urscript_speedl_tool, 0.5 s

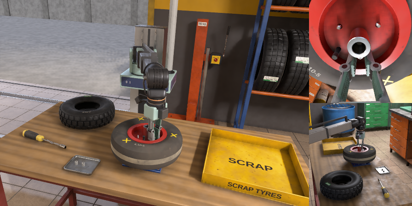R 24 464 779, 1 100 0, 69 -1 72, 16. Base. Camera 586, 2 39 92, 100 -5 0

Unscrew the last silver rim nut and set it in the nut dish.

speedl(in_tool([0.000, -0.001, 0.000, 0.00, 0.00, -0.46]), a=5)
rq_move(254)
set_base([0.000, 0.000, 0.000])
